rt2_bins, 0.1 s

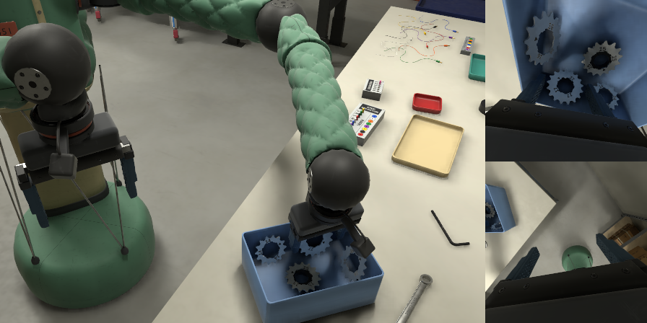R 887 -9 243, 0 0 -100, 0 -100 0, 110. L 962 347 49, -26 14 -96, -19 -98 -9, 78. Camera 1383 -39 690, -67 37 -64, 48 88 1

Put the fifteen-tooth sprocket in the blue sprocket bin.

0 128 128 128 128 128 128 0 131 127 138 128 128 128 75
